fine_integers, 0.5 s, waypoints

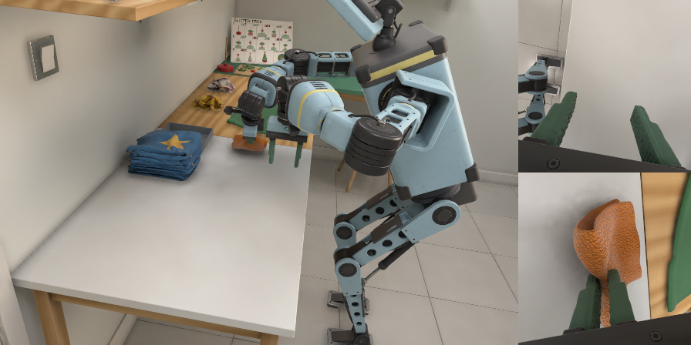R 521 -17 72, 5 -53 -84, 7 -84 54, 10. L 375 317 172, 0 0 -100, 100 -1 0, 61. Base. Camera 334 1334 691, 9 -87 -49, -98 -15 9
52145,-1745,7241,25731,1075,332,1010,37510,31690,17209,-22252,-22106,-7,6096,0,0,0

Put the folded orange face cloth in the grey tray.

52868,-3151,12741,25291,2637,802,566,37534,31651,17154,-22198,-22129,40,6096,2,18,0
